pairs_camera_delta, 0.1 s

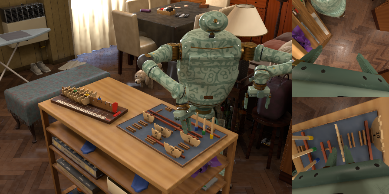R 216 172 1670, 21 94 26, -73 33 -60, 23. L 638 54 1865, 1 88 47, 100 -1 -1, 110. Base. Camera 1016, -1 -88 -47

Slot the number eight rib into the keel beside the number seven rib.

R: position x=+0 y=+3 z=+1 rotation rx=-0.3 ry=-0.1 rz=+0.1 | L: position x=+0 y=+0 z=+0 | base forward=+0 left=+0 turn_left=+0.0
